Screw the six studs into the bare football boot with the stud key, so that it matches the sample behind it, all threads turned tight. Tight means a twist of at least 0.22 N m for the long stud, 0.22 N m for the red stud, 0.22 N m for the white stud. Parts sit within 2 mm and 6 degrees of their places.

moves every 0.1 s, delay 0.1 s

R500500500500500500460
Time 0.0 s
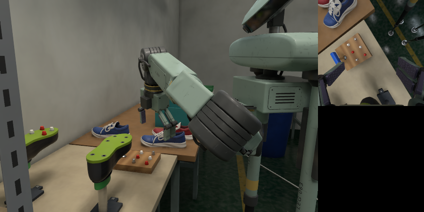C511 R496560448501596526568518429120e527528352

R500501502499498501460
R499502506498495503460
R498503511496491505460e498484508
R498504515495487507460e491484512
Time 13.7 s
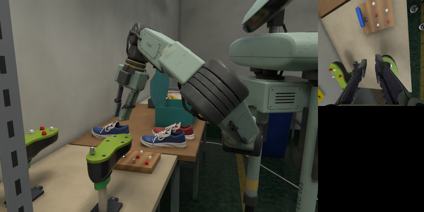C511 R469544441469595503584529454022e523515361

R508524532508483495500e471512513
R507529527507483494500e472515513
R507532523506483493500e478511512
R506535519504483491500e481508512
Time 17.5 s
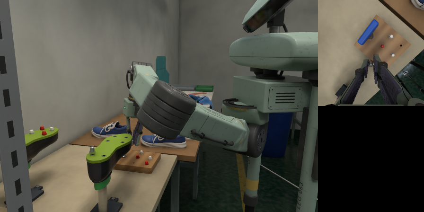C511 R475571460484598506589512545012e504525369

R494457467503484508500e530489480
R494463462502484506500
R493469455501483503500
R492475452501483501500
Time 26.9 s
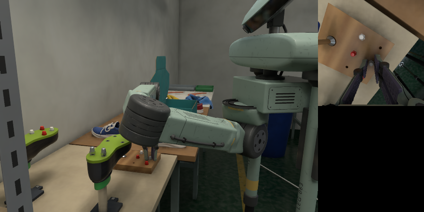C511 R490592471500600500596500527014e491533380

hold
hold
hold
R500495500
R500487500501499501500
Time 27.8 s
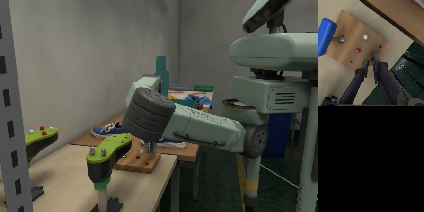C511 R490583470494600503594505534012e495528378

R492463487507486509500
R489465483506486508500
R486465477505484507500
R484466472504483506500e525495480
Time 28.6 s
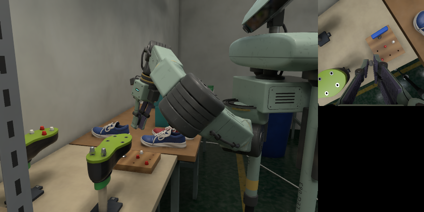C511 R479554452471595509567513573012e516521361

R479484461499483495500
R479488461499484492500
R481491464499485490500
R482493465500485489500
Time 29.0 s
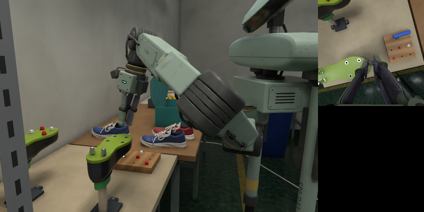C511 R471547435477597502548509587012e522520358

R483496468500487488500
R485499472500488489500
R489503479500491491500
R494507488500494494500
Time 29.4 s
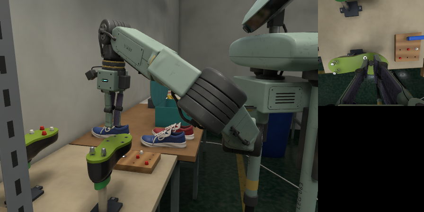C511 R463545421494600500531502595012e523518359

R497508495500497496500
R499504499
hold
hold
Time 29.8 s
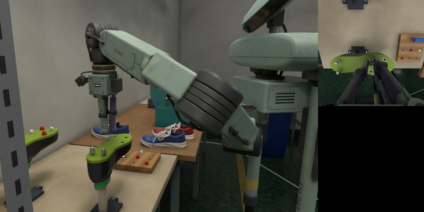C511 R462548418500600500525500597012e522519359

R500501500
R500506500
R500511500
R500512499
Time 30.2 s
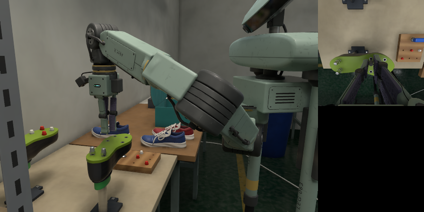C511 R462548418500600500525500597012e522520358

R500510500
R500506500
R500504500
R500503500
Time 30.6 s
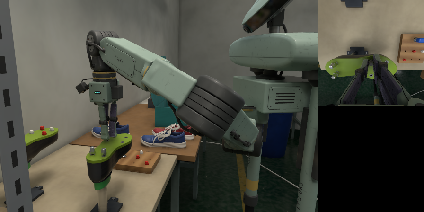C511 R462553418500600500525500597012e522522357

R500503500500503500500
R500502500499521500500
R500502500500541500500e494509499
R500502500500552500500e496507499
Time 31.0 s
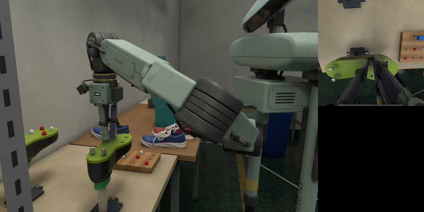C511 R462553418500600500537500593012e521523357

R500502500500555500500e499503499
R499502499500554500500e501499500
R499502499500554500500e499502500
R499502499499553500500e500500500
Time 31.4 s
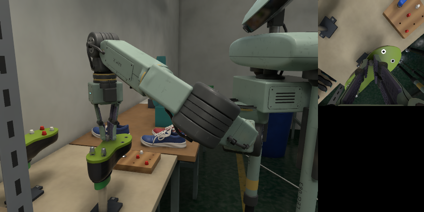C511 R462553418500600500591500541012e520524357

R499502500499553500500e500500500
R499502500500553500500e501499500
R499502499500554500500e501500500
R499502499500555500500e500502499
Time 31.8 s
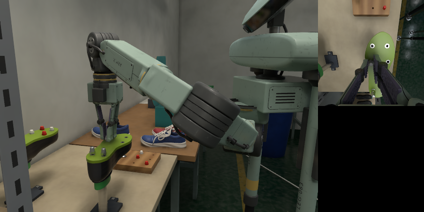C511 R462553418500600500594500466012e520524357

R499502500500550501500e502498500
R498502500500533501500e503495500
R498502500500512500500
hold
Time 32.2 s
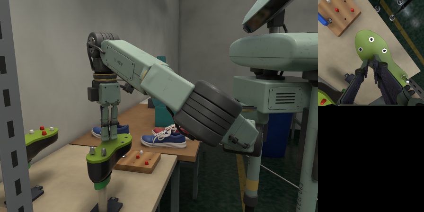C511 R462553418500600500553500415012e521524357

hold
R499500500500500500500
hold
hold
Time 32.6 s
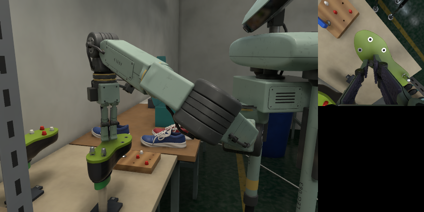C511 R462553418501600500551499414012e521523357

hold
R500500500
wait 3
R500500500500500500510
R500500500500500500509
hold
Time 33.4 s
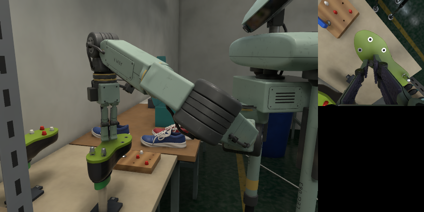C511 R462553418501600500551500414013e521523357

hold
hold
R499496500
R499489500500499501500
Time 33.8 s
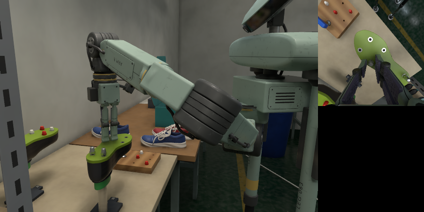C511 R462553418501600500551500414022e521523357

R502485505500496504500
R507485513500490508500
R511488519501487510500
R513490523502486511500
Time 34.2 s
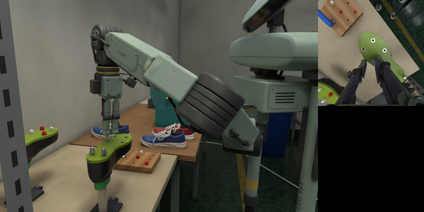C511 R463548420495600500557503418022e523520358

R515493525503485510500
R515496526504485509500
R516499527506486508500e499500501
R517501528507486507500e491507500
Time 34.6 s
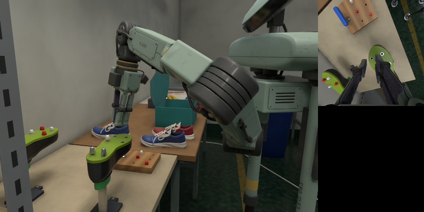C511 R469545431480598500572515433022e528513359

R517505529508485505500e486510502
R517508528508484503500e490503504
R516512527509484501500e488504505
R516516526509484499500e484507505
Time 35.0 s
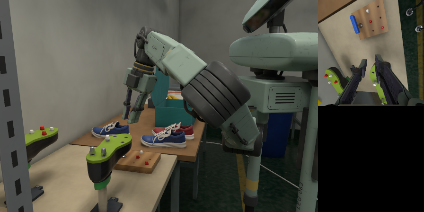C511 R476547443471596504584527452022e524516359

R515521524508484497500e479511506
R513525521507484496500e478513507
R511527518506484495500e483509507
R509530515505484493500e480513508
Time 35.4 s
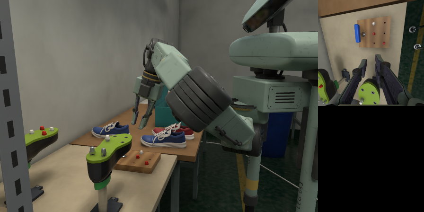C511 R483555453472596508593529477022e516519362

R508530511503485492500e480513508
R506531508502485491500e485509508
R505530506500485490500
R504529504499486490500e488505509
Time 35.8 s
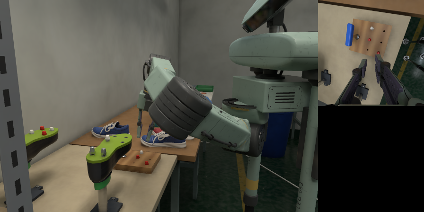C511 R486568458481598507598519500022e509523365

R503528503498486490500e482515508
R502527501498487491500e482519508
R501523500498490492500
R501517500498493495500
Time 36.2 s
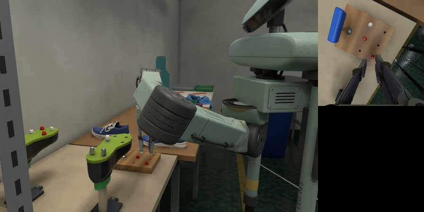C511 R487581460495600502598505521022e502528369

R501511500499496497500
hold
hold
hold
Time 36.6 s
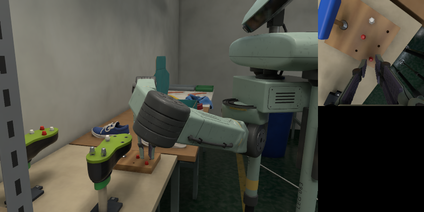C511 R488586460500600500596500527022e500530370

R500501500
R499508500
R499515500
R500516501
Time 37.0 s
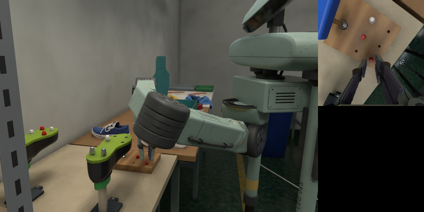C511 R487588460500600500596500527022e500530370

R501512500
R501506500
hold
hold
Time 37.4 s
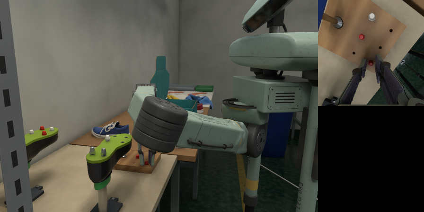C511 R488592460500600500596500527022e500532370

R499500500500500500487
hold
hold
hold
hold
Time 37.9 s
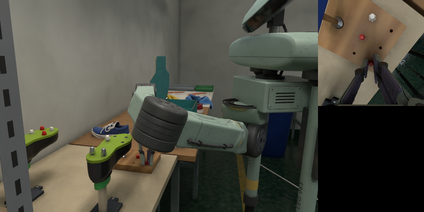C511 R487592460500600500596500527013e500532370

hold
R500496500
R500488500500499501490
R500479500501496504500
R499471499503491507500
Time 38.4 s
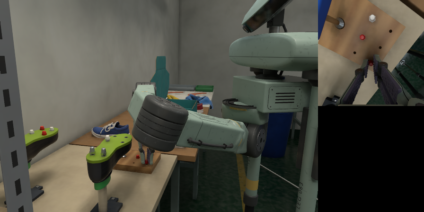C511 R487590460499600500596501527012e500531370

R499467498505487509500
R498465496506486510500
R497464493506486509500e518493488
R496464490505486508500e510504489
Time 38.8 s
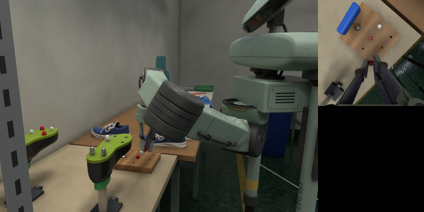C511 R487576459486599505589510543012e508524366

R494464487505485507500e511502490
R493463482504484506500
R492464477503483504500
R490466472503482502500
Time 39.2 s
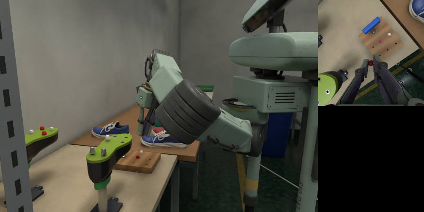C511 R485560453474596508576515563012e514523361

R488471467501482499500
R488475464500482497500
R488480463500483495500e523491493
R488485463500484493500e521490495
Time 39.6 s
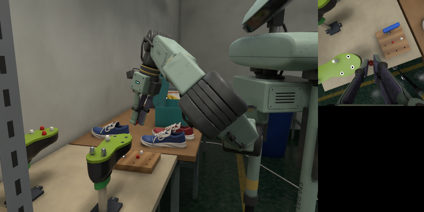C511 R480547440472596504557513581012e524520357

R489491463500485491500
R490495466500486489500
R490500468500487489500
R491505472500488489500
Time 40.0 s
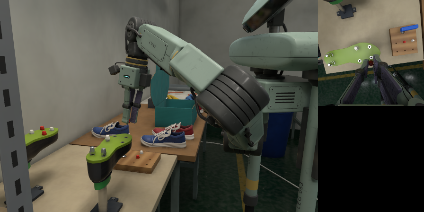C511 R476543424485599500539506592012e531517355

R494509479500490491500
R497512489500493493500
R499511497500496496500
hold
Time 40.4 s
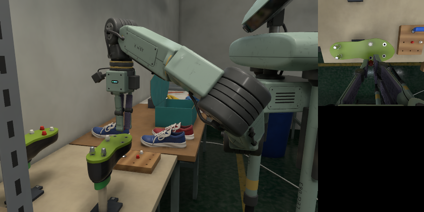C511 R473546415499600499526501597012e531518354

R500501500
hold
hold
R500506500
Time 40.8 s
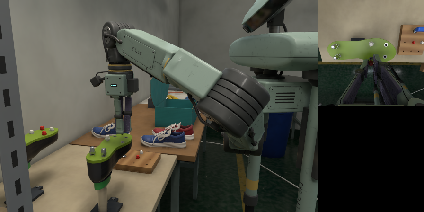C511 R473547415500600499524500597012e531519354

R500512500
R500512499
R500509500
R500506500
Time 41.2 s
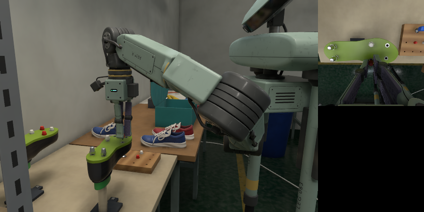C511 R473551415500600499524500597012e531520353

R500505500
R500503500
R500502500500504500500
R500501500500522500500
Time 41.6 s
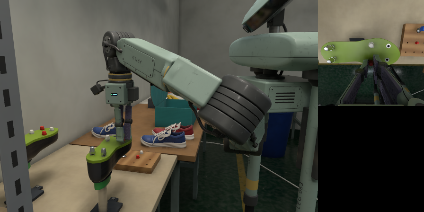C511 R473553415500600500524500597012e531521353

R500501500500542500500e495509498
R500501500500552500500e499504499
R500501499500554500500e500502499
R500501499500553500500e500501500
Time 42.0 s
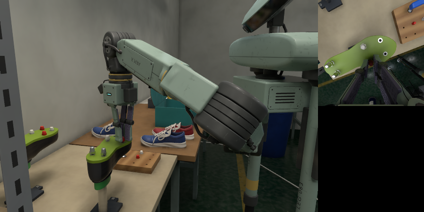C511 R473553415500600500569500573012e530524352

R499501499500553500500e502497500
R499501499499553500500e499501500
R499502499499554500500e498502500
R499501499500554500500e501499500
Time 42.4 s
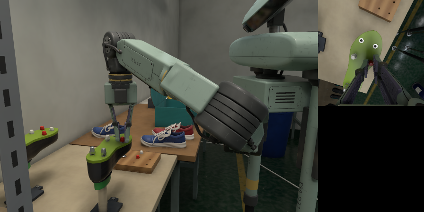C511 R473553415500600500600500504012e530524352

R499502499500552500500e503496500
R499502499499553501500e499502500
R499502499499550501500e501500500
R498502499500531500500e502497501
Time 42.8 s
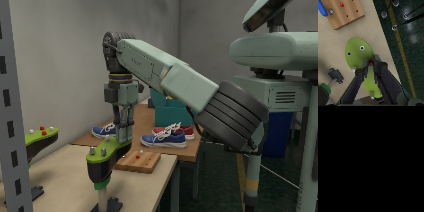C511 R473553415500600500573500431012e530524352

R498501500500512500500
hold
hold
R500500500500500500500
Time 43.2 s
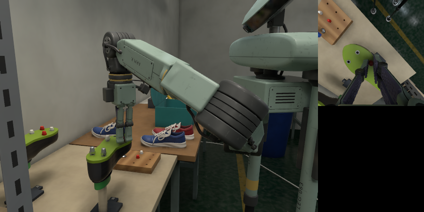C511 R473553415500600500550500414012e530523352

hold
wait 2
R499500500500500500510
R499500500500500500509
hold
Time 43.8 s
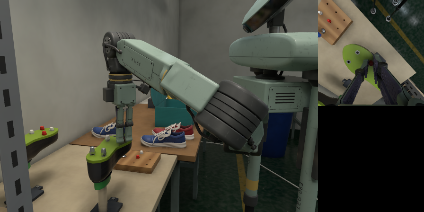C511 R473553415500600500550500413012e530523352

hold
hold
R500494500500499501500
R499487500500498502500
